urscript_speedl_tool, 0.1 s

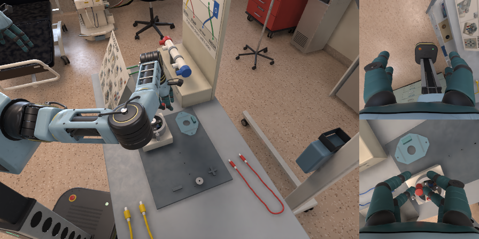R -54 665 623, 20 98 0, -6 1 -100, 29, tips 18 -23 131, 19 23 131, -19 14 130, -19 -15 130. L -694 492 802, 0 100 0, 99 0 -16, 112, tips 19 66 131, 19 -66 131, -19 -66 131, -19 66 131. Base. Camera 848, 0 78 63, 100 0 0

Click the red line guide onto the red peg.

speedl(in_tool([-0.065, 0.045, -0.009, -0.18, 0.03, 1.29]), a=5) # right
rq_move(190) # right
set_thumb([0.000, 0.000, 0.000]) # right
set_index([0.000, 0.000, 0.000]) # right
set_middle([0.000, 0.000, 0.000]) # right
set_ring([0.000, 0.000, 0.000]) # right
speedl(in_tool([0.000, 0.000, 0.000, 0.00, 0.00, 0.00]), a=5) # left
rq_move(0) # left
set_thumb([0.000, 0.000, 0.000]) # left
set_index([0.000, 0.000, 0.000]) # left
set_middle([0.000, 0.000, 0.000]) # left
set_ring([0.000, 0.000, 0.000]) # left
set_base([0.000, 0.000, 0.00])
